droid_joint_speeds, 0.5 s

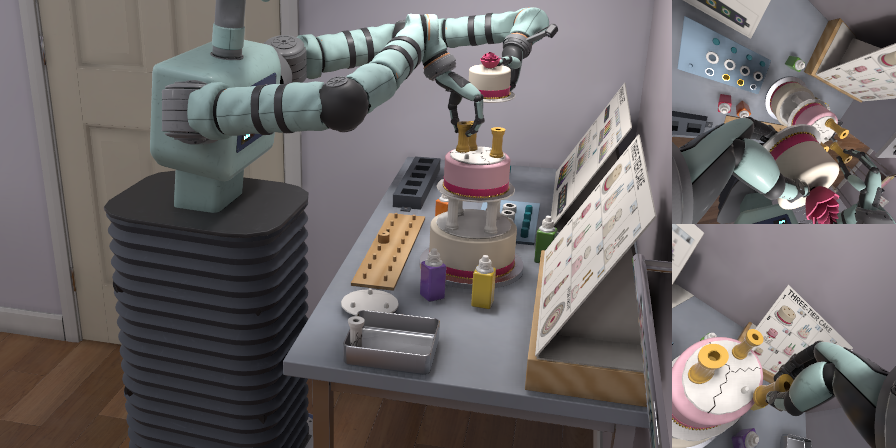R joints 101 28 -59 87 107 -134 136, 544 12 318, 1 0 -100, 96 -27 1, 14, tips 13 25 104, 17 51 105, 3 52 105. L joints 90 60 -65 42 -86 137 -142, 566 254 365, -27 -96 5, 1 5 100, 54, tips 12 -8 105, 18 -75 106, 3 -75 105. Torso joints 242. Base. Camera 839 -1638 813, -30 87 -39, 95 32 0

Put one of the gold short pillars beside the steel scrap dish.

[-0.50, 0.45, 0.13, 0.51, -0.29, 0.15, -0.20, 1.00, 0.000, 0.007, 0.000, 0.000, -0.005, 0.000, 0.001, -0.004, -0.001, 0.00, 0.00, -0.01, -0.01, 0.00, 0.01, -0.02, 0.51, 0.003, 0.000, 0.000, 0.000, 0.000, 0.000, 0.000, 0.000, 0.000, 0.001, 0.000, 0.000, 0.000]
